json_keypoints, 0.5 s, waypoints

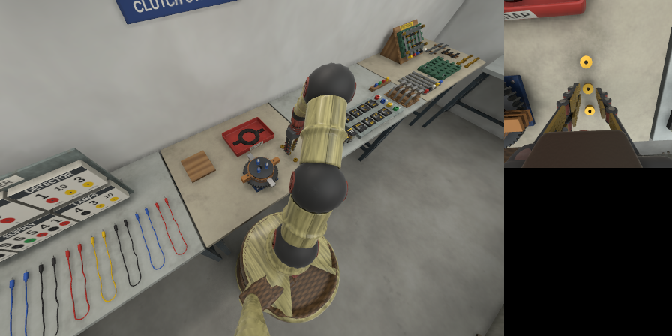R 448 -404 53, 0 0 -100, -2 -100 0, 33. Camera 34 148 880, 44 -29 -85, -55 -83 0
{"arm": {"points": [448.6, -403.9, 172.7, 448.9, -377.3, 52.7, 447.6, -429.8, 52.6]}}

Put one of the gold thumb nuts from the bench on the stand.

{"arm": {"points": [449.5, -403.7, 146.1, 449.8, -377.0, 26.2, 448.4, -429.6, 26.1]}}
